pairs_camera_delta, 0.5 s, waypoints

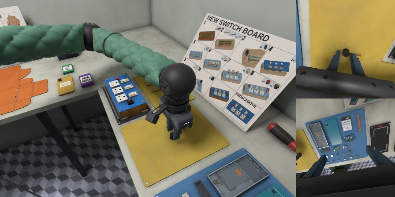R 265 154 191, 5 74 67, 42 59 -69, 110. L 83 110 553, 5 74 67, -42 -60 69, 29. Base. Camera 489, -6 -74 -67

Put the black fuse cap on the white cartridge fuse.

R: position x=+0 y=+0 z=+0 | L: position x=-1 y=+1 z=+3 grip=+1 | base forward=+0 left=+0 turn_left=+0.0
